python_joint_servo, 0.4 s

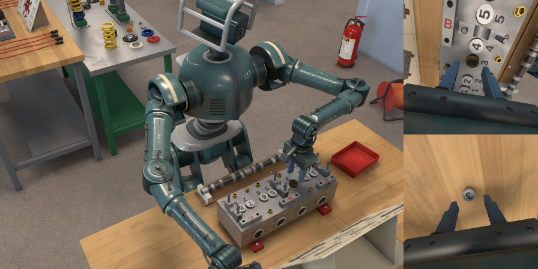R joints 82 32 -93 44 91 -80 -78, 614 -336 71, 0 1 -100, 100 0 0, 50. L joints 85 33 -86 113 87 -94 -10, 392 90 159, 0 1 -100, -100 0 0, 44. Torso joints 418. Base. Camera 1085 -664 1162, -67 38 -64, 50 86 -2
right.servo_j([1.429, 0.565, -1.628, 0.771, 1.589, -1.389, -1.361])
right.gripper.move(0.050)
left.servo_j([1.484, 0.575, -1.492, 1.978, 1.516, -1.633, -0.175])
left.gripper.move(0.044)
torso.move(0.418)
base.move(0.000, 0.000, 0.000)

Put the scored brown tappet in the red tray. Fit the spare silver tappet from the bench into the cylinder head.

right.servo_j([1.430, 0.571, -1.628, 0.781, 1.588, -1.388, -1.357])
left.servo_j([1.485, 0.576, -1.492, 1.981, 1.515, -1.633, -0.173])
base.move(-0.002, 0.001, 0.000)
